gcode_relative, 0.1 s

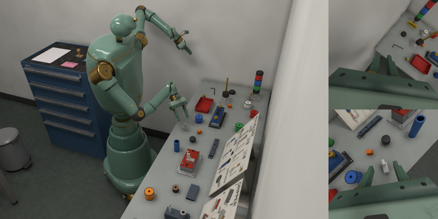R 476 -38 91, 53 -40 -75, -59 -81 1, 54. L 344 526 277, 60 26 -76, 41 -91 1, 19. Base. Camera 903 -1342 1157, -32 74 -59, 93 37 -4

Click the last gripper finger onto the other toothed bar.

T1 G91 G1 X0.9 Y-1.3 Z-5.2 A0.0 B0.0 C1.2 S38.3
